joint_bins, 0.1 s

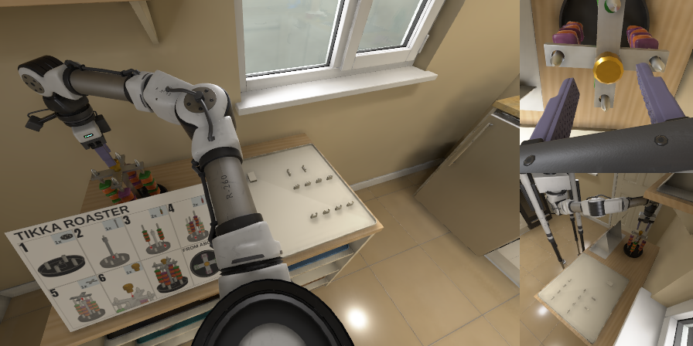R joints -20 109 -96 66 109 -91 129, 616 508 264, 2 2 -100, 69 72 3, 56. Torso joints 665. Base. Head 8 47. Camera 249 12 657, 67 10 -73, 14 -99 0

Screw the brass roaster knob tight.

143 128 143 153 116 135 143 151 128 128 128 128 128 128
